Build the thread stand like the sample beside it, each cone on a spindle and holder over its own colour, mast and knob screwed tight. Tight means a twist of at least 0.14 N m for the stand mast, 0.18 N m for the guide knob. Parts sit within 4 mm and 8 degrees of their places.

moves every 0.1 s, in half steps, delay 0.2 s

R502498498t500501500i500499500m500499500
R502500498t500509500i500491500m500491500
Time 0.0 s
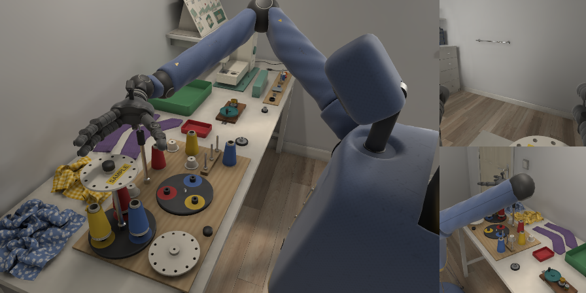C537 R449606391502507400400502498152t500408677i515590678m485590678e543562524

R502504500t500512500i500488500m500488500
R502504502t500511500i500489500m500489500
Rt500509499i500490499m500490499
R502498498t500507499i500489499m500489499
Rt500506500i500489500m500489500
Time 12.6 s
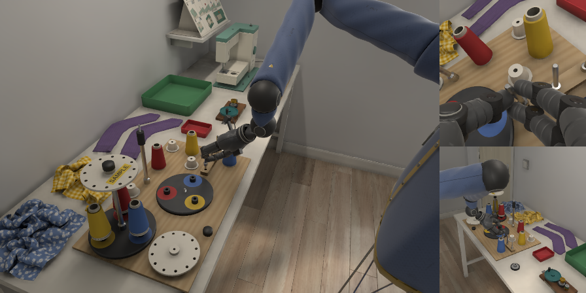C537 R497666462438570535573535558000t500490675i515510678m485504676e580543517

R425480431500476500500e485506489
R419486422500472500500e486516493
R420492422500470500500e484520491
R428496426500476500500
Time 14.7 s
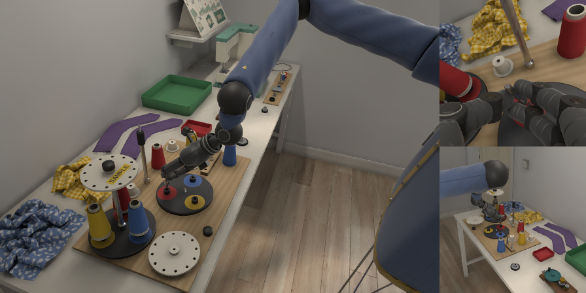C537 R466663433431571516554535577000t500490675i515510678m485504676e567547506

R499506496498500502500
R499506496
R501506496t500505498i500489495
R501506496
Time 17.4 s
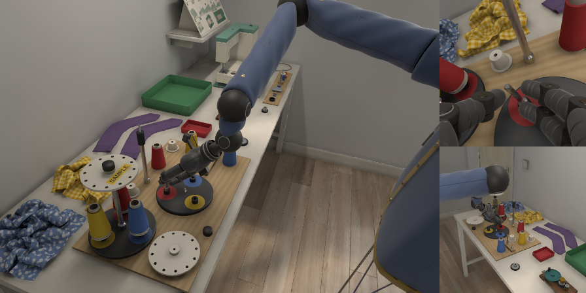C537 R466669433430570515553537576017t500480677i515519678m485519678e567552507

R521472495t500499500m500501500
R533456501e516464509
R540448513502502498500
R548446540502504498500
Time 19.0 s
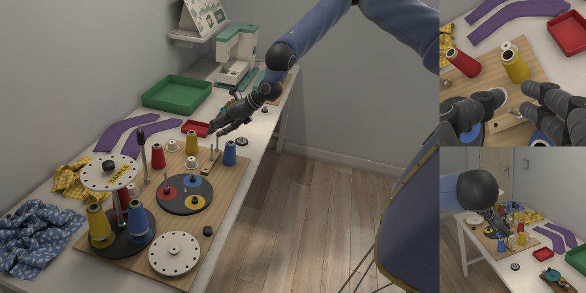C537 R509655486437574523565534568018t500479677i515519678m485520678e627541541

R528526498502504498500
R505518495
R497514497
R498506498
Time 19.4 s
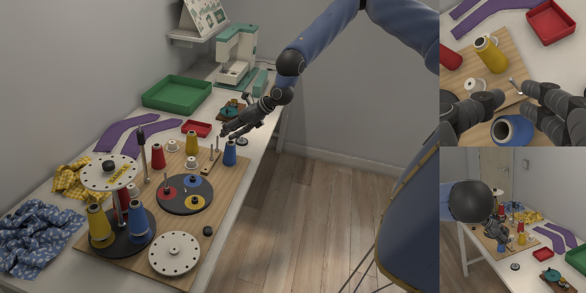C537 R516661488439575525567533567018t500479677i515519678m485520678e631545542

R500500498
hold
hold
hold
hold
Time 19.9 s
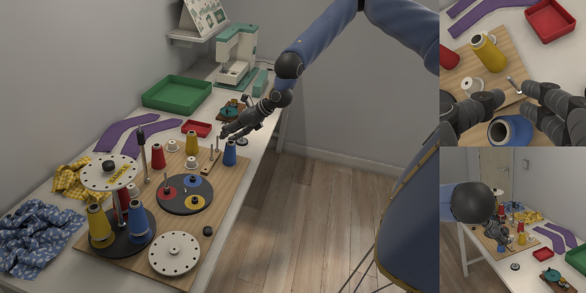C537 R516662488439575525567533567018t500479677i515519678m485520678e630545542

R499496496
hold
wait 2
R490510502498500500500
R481524506
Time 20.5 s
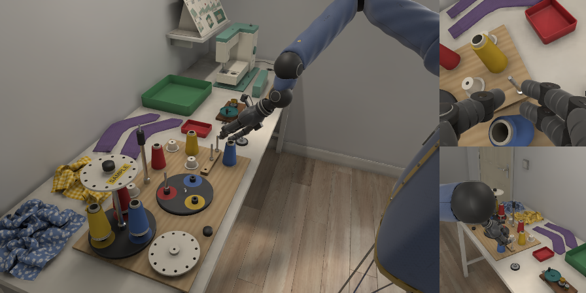C537 R515662488439575525567533567018t500479677i515519678m485520678e630545542

R473534508
R473534508t500505500i500495500m500495500
R479528505t500506500i500494500m500494500e497526503
R488518503e500514502
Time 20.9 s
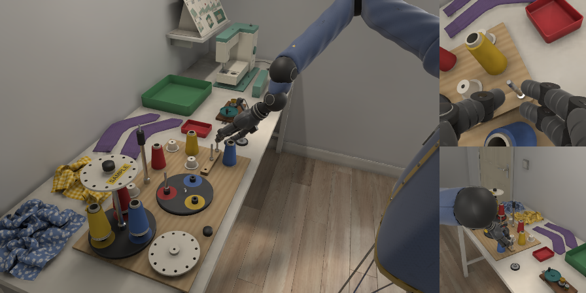C537 R510669490439575524567533566017t500480677i515519678m485519678e628551543

R496506499t500506500i500494500m500494500
R500500498t500506500i500494500m500494500
Rt500506500i500494500m500494500
Rt500501499i500498499m500499499
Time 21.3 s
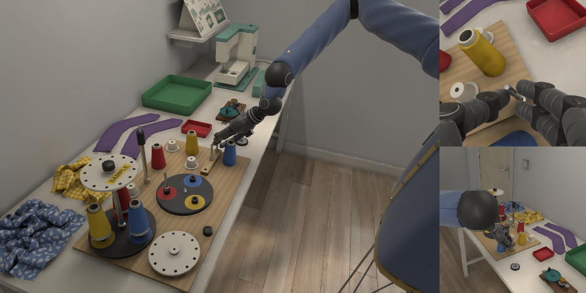C537 R509672490439575524567533566002t500487677i515512679m485512679e626552543

Rt500504497i500496497m500498498
Rt500507496i500493496m500496497
R500494498t500509496i500492496m500494497
R500480498
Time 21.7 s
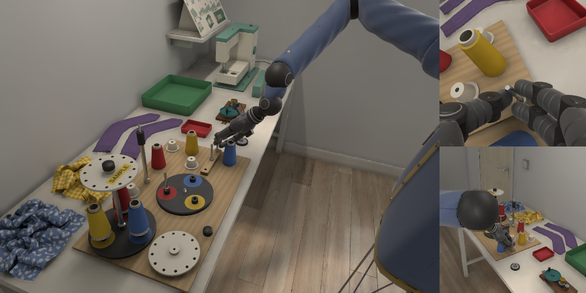C537 R509672490439575524567533566000t500489676i515511678m485508677e626552543

R499464496m500497499
R494454493t500506498i500491497
R485448489
R458444477500498500500e467462483
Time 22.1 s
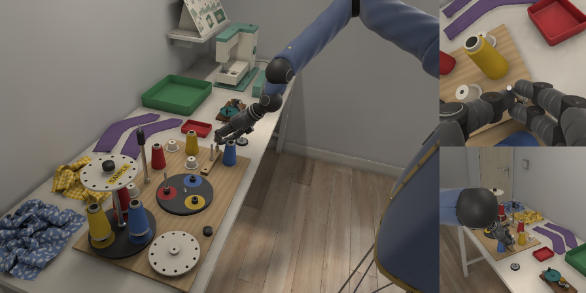C537 R509667490438575524567533566000t500491675i515511678m485505675e627550542

R434444456e434460470
R422456430502498500500i500490496e404466458
R426476408502496500500e392480451
R441496395e389492445
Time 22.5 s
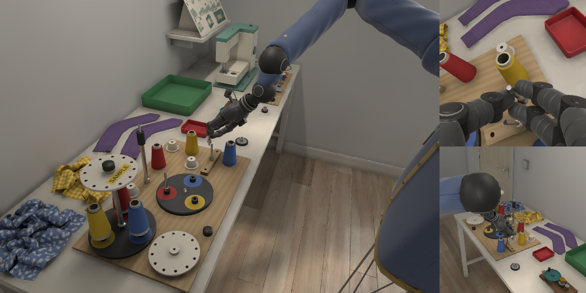C537 R497656482438575523566534567000t500491676i515511678m485505676e614541536

R460508386500496500500e392502443
R478516384500496502500e398508441
R489520392e412512446
R498522418500498500500e432516456
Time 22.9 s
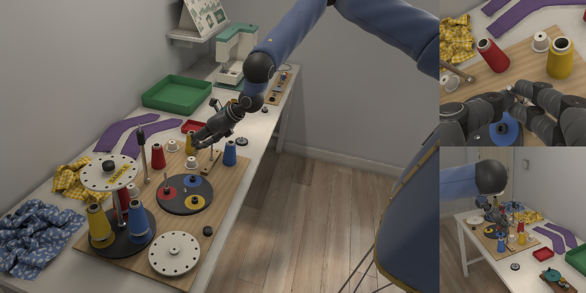C537 R487657460437575522564533569000t500491676i515511678m485505676e591539523

R501520449
R501518477
R502516491
hold
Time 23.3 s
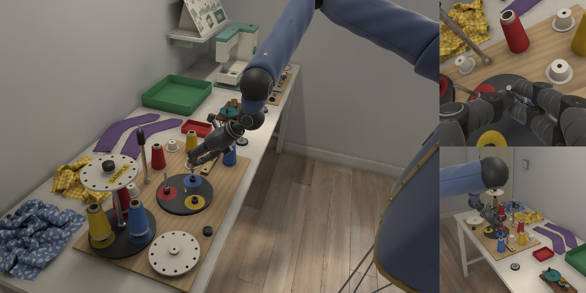C537 R487661448437575521563533570000t500491676i515511678m485505676e581541516

hold
R500496498
hold
Ri500489496
hold
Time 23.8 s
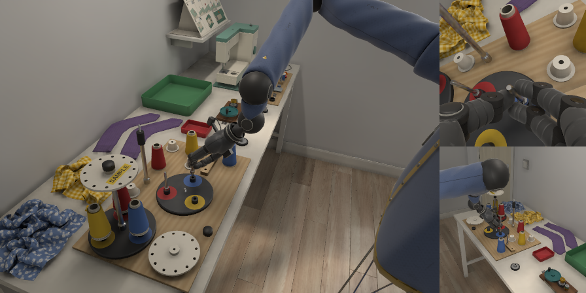C537 R487663448437575521563533570000t500491676i515511678m485505676e579543516

R502498498
R502498500
hold
R502498498
hold
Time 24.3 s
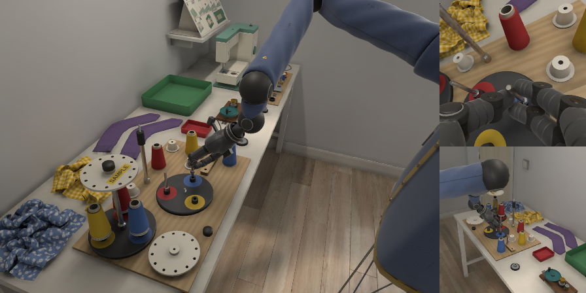C537 R487663448437575521563533570000t500491676i515511679m485505676e580543516

hold
R499498496
R499500494
R501502494
R501504496
R501504496
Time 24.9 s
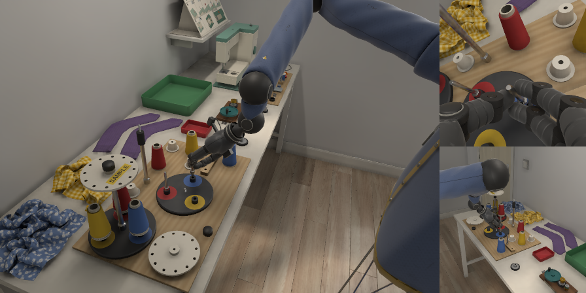C537 R487664448437575521563533570000t500491676i515511679m485505676e579543516

R501504496
R501504496
R500506498i500489495
R500506498
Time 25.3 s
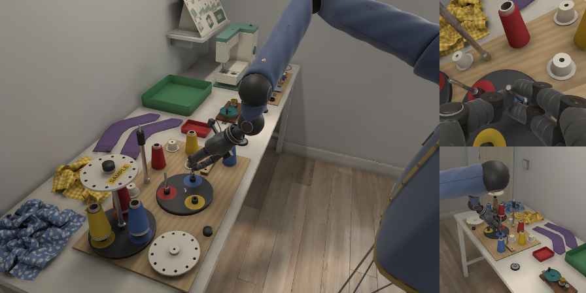C537 R487665447437575521563533570000t500491676i515511679m485505676e579544516

R502506498
R501506496
R501506496
R500506498
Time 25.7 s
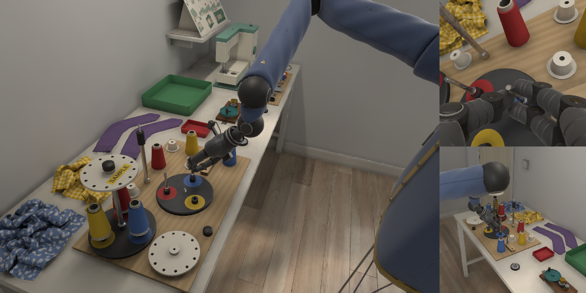C537 R487667448437575521563533570000t500491676i515511678m485505676e579546516

hold
R502500498t500503499i500494498m500499500
R501498496t500499500i500499500m500499500
Rt500498500i500502500m500502500
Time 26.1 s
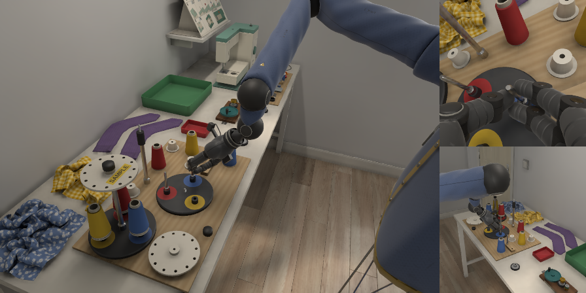C537 R487668448437575521563533570000t500491676i515511678m485505676e578547516

Rt500497500i500503500m500503500
Rt500497500i500504500m500505500
Rt500492500i500507500m500509501
Ri500506499m500509501
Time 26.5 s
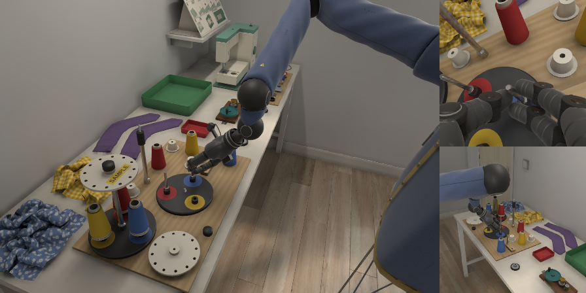C537 R487669447437575521563533570000t500488676i515513679m485507676e578547516

Rt500494500i500504499m500508502
Rm500506501
Rm500504501
hold
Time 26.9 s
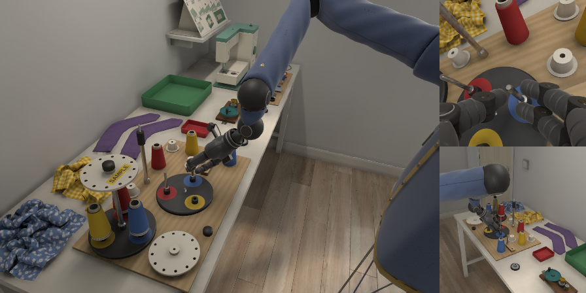C537 R487669447437575521563533570015t500480676i515519678m485516677e578547516

hold
R509486494
R519474494t500499500
R526464496500494500500
